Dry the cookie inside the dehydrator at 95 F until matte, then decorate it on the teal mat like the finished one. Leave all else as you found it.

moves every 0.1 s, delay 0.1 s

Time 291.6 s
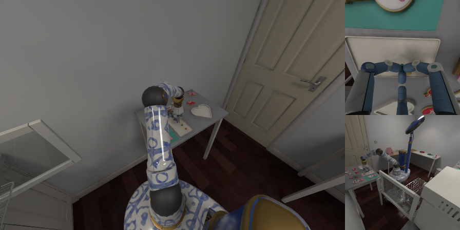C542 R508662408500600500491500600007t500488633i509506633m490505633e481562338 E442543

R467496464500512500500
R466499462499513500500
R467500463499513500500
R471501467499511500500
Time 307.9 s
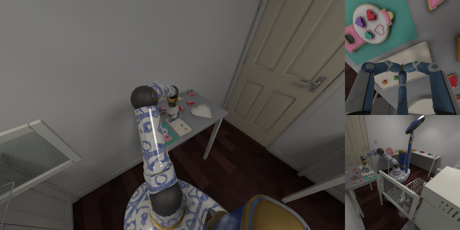C542 R498660404500600500520500598007t500488633i510506633m490506633e475559334 E442543

R486500486500458500500
R486500487500458500500
R486500487500458499500
R487500487500458499500
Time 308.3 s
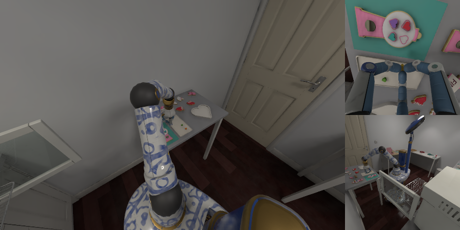C542 R492660398500600501459499591007t500488633i510506633m490506633e478554329 E442543

R487500487499459500500
R488499488499462500500
R489499490500467500500
R491500491500473500500
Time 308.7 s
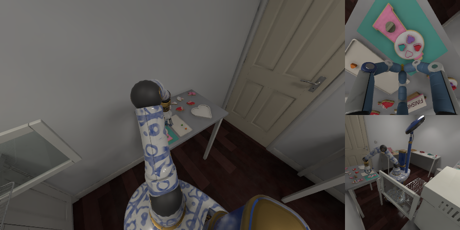C542 R487660393500600500416500554007t500488633i510506633m490506633e480551325 E442543

R493501493500479500500
R495505496500487500500
R497508498500492500500
R499506499
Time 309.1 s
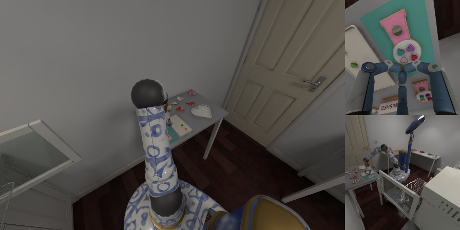C542 R484661390500600500404500529007t500488633i510506633m490506633e481550324 E442543

hold
hold
hold
hold
R499505500
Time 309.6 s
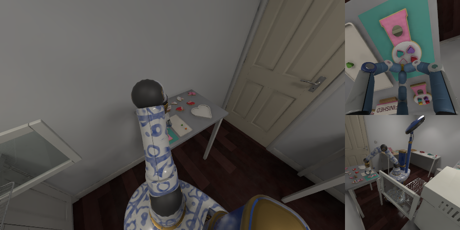C542 R484662390500600500404500527007t500488633i510506633m490506633e481550325 E442543

R498509499
R498510499
R498507500
R499506500
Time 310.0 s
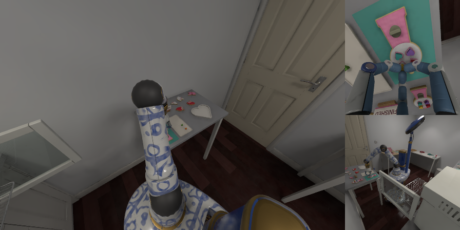C542 R483666390500600500404500527007t500488633i510506633m490506633e480552326 E442543

R500505500
hold
R500501500
hold
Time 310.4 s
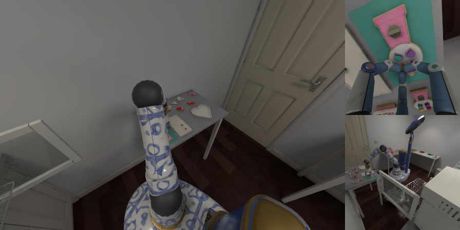C542 R483667390500600500404500527007t500488633i510506632m490506633e480552327 E442543

R500500500
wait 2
Rt500501500i498499499m502499499
Rt500499500i499500500m501500500
Ri501501500m499501500
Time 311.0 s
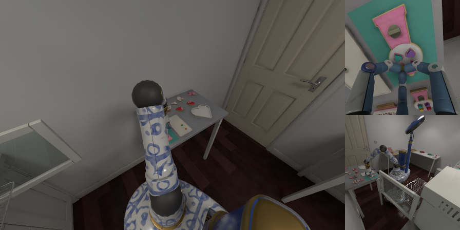C542 R483668390500600500404500527007t500488633i510506633m490506633e480552327 E442543

Rt500498500i502501500m498501500
Rt500497500i503502500m496502500
hold
Ri502501500
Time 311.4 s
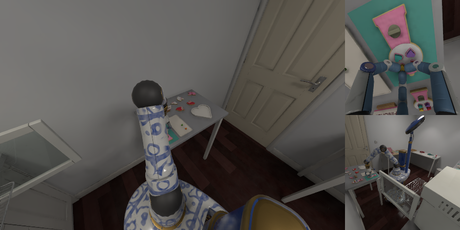C542 R483668390500600500404500527012t500486633i512507633m488507633e480552327 E442543

hold
R500494500
R500483499
R501472494t500495500i505502500m496502500
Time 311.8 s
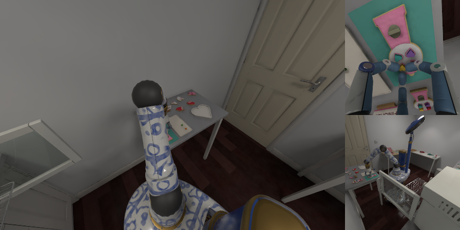C542 R483666390500600500404500527015t500485633i513508633m487508633e481551325 E442543

R503464487t500492500i507504500m493504500
R503464484
R503472487m496502500
R502483492
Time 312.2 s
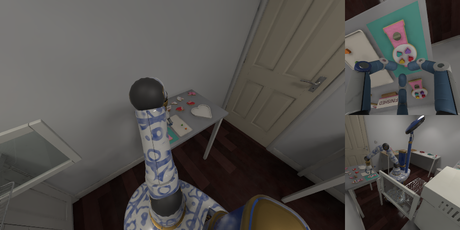C542 R484652385500600501404499527029t500478633i519511633m481511633e483544315 E442543

hold
R500498499
R500500500
hold
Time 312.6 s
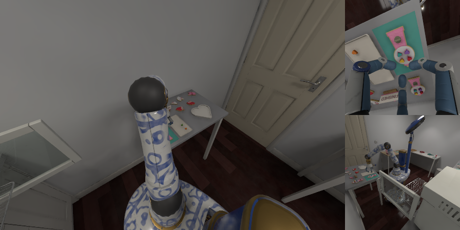C542 R484649384500600500404500527030t500477633i520512633m480511633e483544313 E442543

hold
E506500
E525499
E553497
E585494
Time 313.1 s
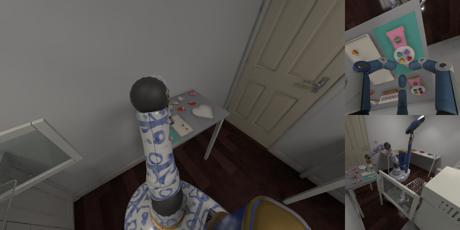C542 R492649384500600500405500532030t500477633i520512633m480511633e488544314 E445542

E615492
E639490
E655489
E662489
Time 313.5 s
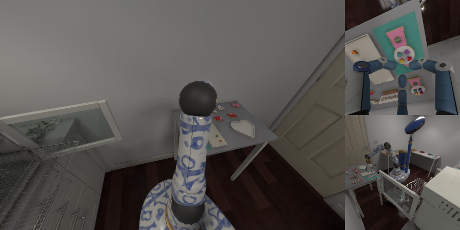C540 R565650369500600500431500572030t500477633i520512633m480511633e528544309 E473540

E659489
E647490
E628491
E600493
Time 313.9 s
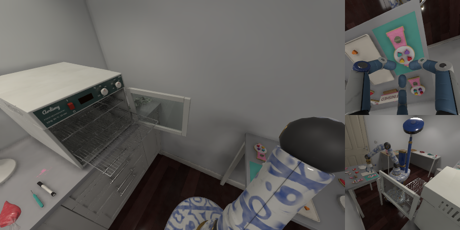C537 R637651297500600500490500600030t500477633i520512633m480511633e572545273 E511538

E567496
hold
hold
hold
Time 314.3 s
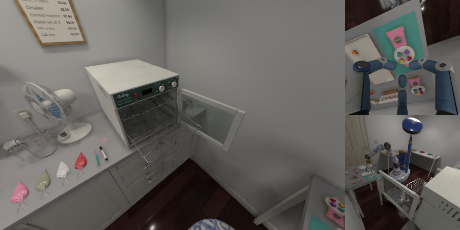C536 R651651254500600500519500598030t500477633i520512633m480511633e581546250 E527537

hold
hold
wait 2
R491497509502503503500t500506500i496497500m505498500
R480495518505507505500
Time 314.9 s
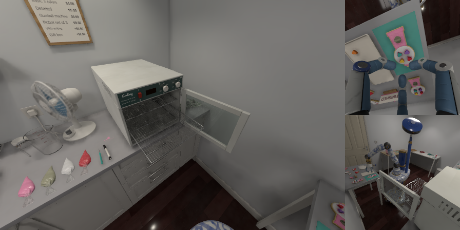C536 R651651253500600501521499598030t500477633i520512633m480511633e581545249 E528537

R470492527508510507500i496497500m505497500
R464491533510512510500t500504500i495498500m505497500
R462490536510513512500t500503500i495498500m504497500
R461490537510513512500t500503500i495498500m505497500
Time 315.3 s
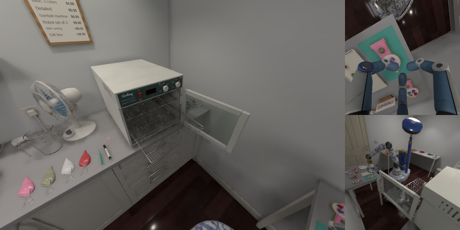C536 R638648266490599513536492593017t500484633i515508633m486508633e574543248 E528537

R460489536510513513500t500504500i495497500m505497500
R460489536510513513500t500504500i496497500m505497500
R460490537509512514500t500504500i495497500m505497500
R460490537509512515500t500505500i495497500m505497500
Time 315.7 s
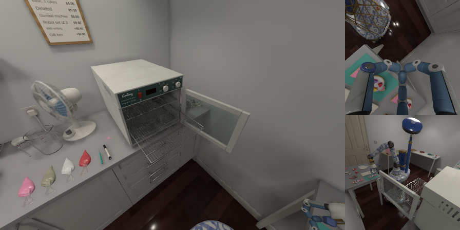C536 R621643282477593529555488583006t500488633i509505633m492505633e568540247 E528537

R460490537509512515500t500505500i495497500
R461490536508511515500t500505500m503498499
R460490536507511516500t500502499i497498498m503498498
R460490537507511517500t500503498i495497496m506497496
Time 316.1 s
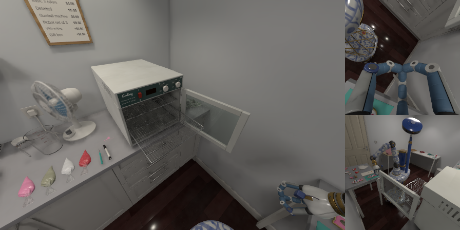C536 R604639298465583544570492571000t500492634i507504635m493504634e563539246 E528537

R461490537507510517500t500503497
R460490537507510517500
R460491537506509517500t500503498
R460491537506509518500
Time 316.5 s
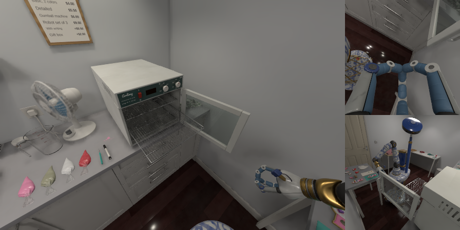C536 R587634314455569556581505559000t500492633i507503634m494503634e561539247 E528537

R461490537506508519500
R460490537505508519500
R460490537505507519500
R461491537505507519500
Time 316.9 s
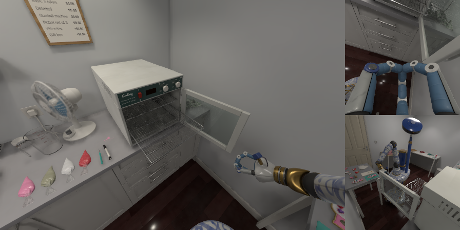C536 R570630330446552566583523550000t500492633i507503634m494503634e561539251 E528537

R460491537504506519500
R460491537504505518500
R460493534504504516500
R461495531503503512500
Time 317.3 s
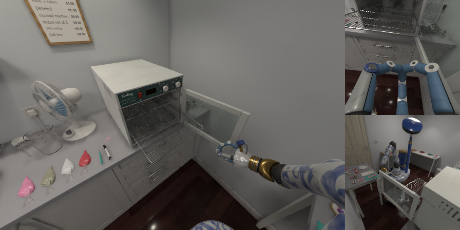C536 R553626346440533573579542545000t500492633i507503634m494503634e563541258 E528537

R461498527502502507500
R461500524501502504500
R465501520501501502500t500502498
R471501517
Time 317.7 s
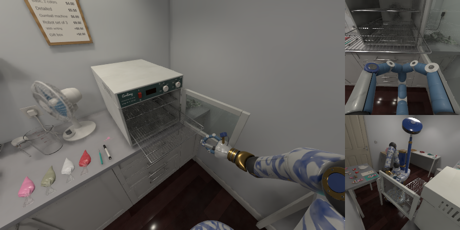C536 R537625357439526575576548544000t500492633i507503634m494503634e561543264 E528537

R479501516m505498496
R484500514
R487500513
R488499514
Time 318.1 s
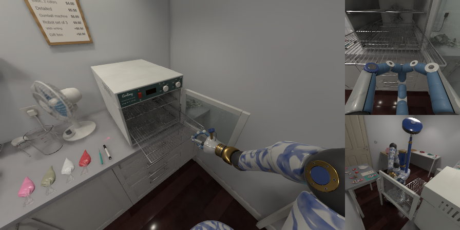C536 R529625364439526575576548544000t500492633i507503634m494503634e560544268 E528537

R486500517
R483500522
R477500528
R473499532
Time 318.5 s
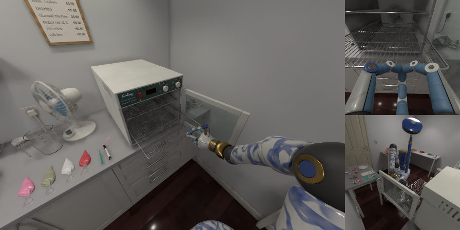C536 R522625372439526575576548545000t500492633i506503633m494503634e560547274 E528537

R472499534
R472499534m504498497
R472499534
R472499534
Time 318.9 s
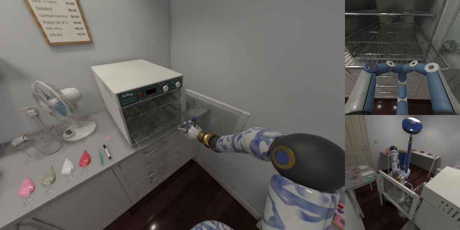C536 R510625386439526575575548545000t500492633i506503633m494503634e558552283 E528537

R471499534i496498498
R472499534i497498497
R473499533m504498497
R475499530
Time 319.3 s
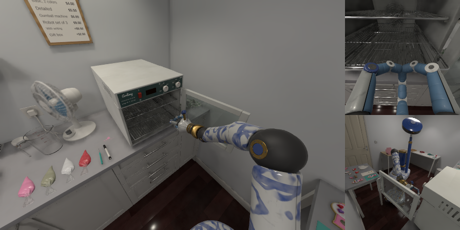C536 R499625401439526575576548545000t500492632i506503633m494503633e554559293 E528537

R481499523
R487500515
R492499510
R493500509
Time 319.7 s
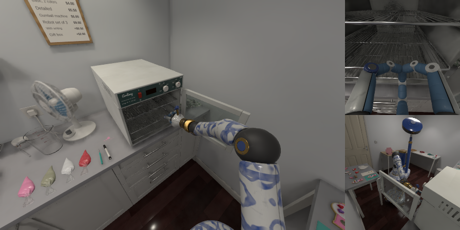C536 R491625410439526575576548544000t500492632i507503633m494503633e551564299 E528537

R493499509m503498498
R493499508
R496500505m503498497
hold
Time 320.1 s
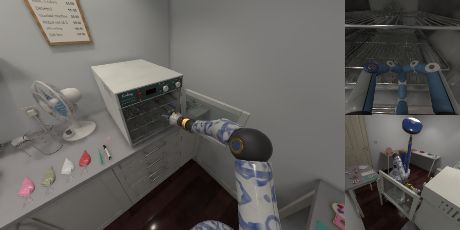C536 R489625413439526575576548544000t500492632i507503633m494503633e550566301 E528537

hold
R508498491
R518496480
R530493467
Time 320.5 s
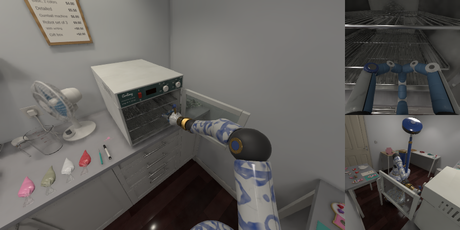C536 R491625411439526575576548544000t500492632i506503633m494503633e552563297 E528537

R538492458
R542491452t500501499
R543491450i497497498
R543491451
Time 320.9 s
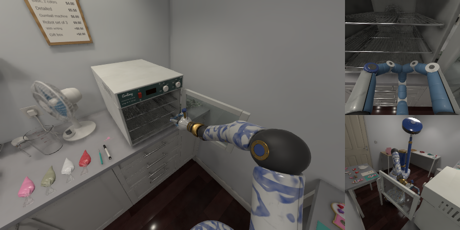C536 R506621393440526576576548544000t500492632i506503633m494503633e557551282 E528537

R543491452t500502499
R544491451
R544489452
R545488453
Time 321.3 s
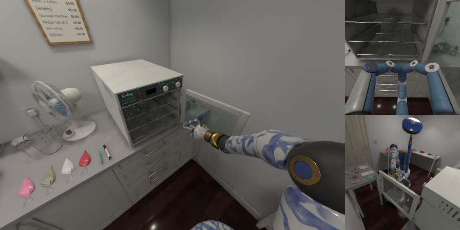C536 R525617372440526576576548544000t500492632i506503633m493503633e558542265 E528537

R546486454
R547484455
R546483456
R547482457499499500500
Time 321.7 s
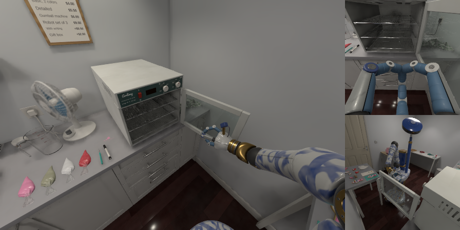C536 R544610353440525576576548544000t500492632i506503633m493503633e555538250 E528537

R547481458
R548480459
R549480461499498499500
R553479473499496499500
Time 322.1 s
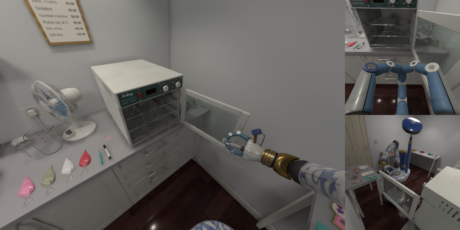C536 R564602335440525576576548544000t500492632i506503633m493503633e553537243 E528537

R557479488498492499500
R556482512497488498500
R553485532497485497500
R549488544498484497500
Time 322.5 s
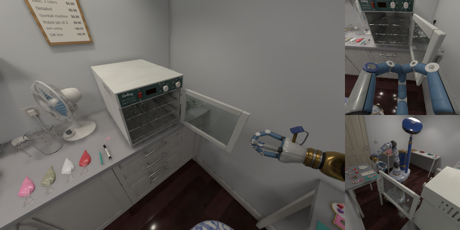C536 R586594334431529566571547552000t500492632i506503633m493503633e570542255 E528537

R545489547498484498500
R537491545499486498500
R530492543499488499500
R515494540500491500500
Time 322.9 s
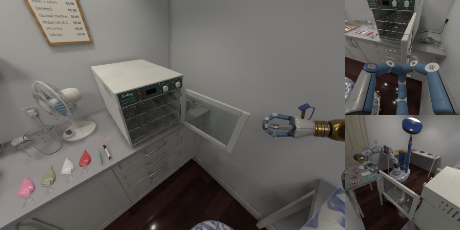C536 R604589352419534548559547566000t500492632i506503633m493503633e593562274 E528537

R498497539500495500500
R482498537501498500500
R474498535
R471499533
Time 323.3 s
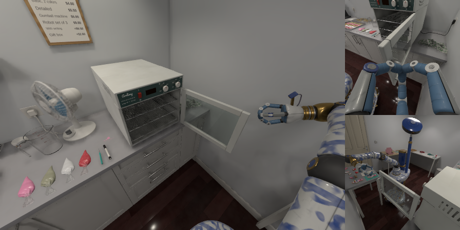C536 R602588368416535541554547570000t500492632i506503633m493503633e596574286 E528537

R471500532
R475499528500500500500
R480499522
R488500513
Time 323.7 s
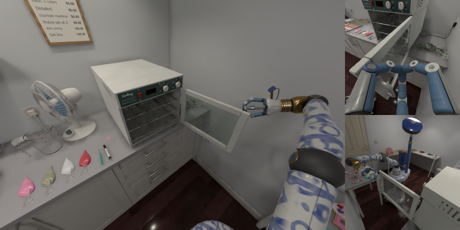C536 R590588380416535541553547570000t500492632i506503633m493503633e592578293 E528537

R495499505
hold
R500500500
hold
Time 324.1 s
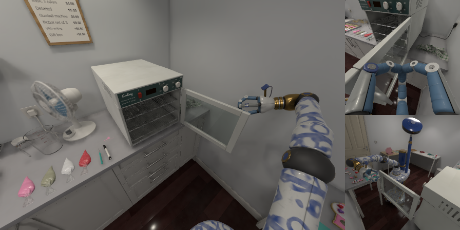C536 R588588383416534541554547570000t500492632i506503633m493503633e591578293 E528537

hold
R494499493
R488499486
R483499481
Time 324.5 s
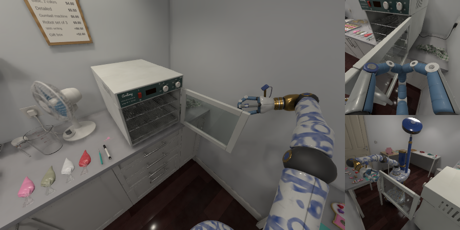C536 R586588381416534541553547570000t500492632i506503633m493503633e589571289 E528537

R481500480
R475500475500499500500
R468499469
R462499466
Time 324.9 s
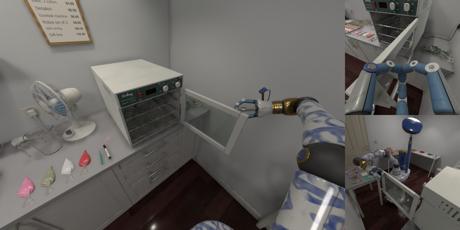C536 R577588371415534541553547571000t500492632i506503633m493503633e580556278 E528537

R458500466
R455500469499498500500
R453500472
R451500476499498500500
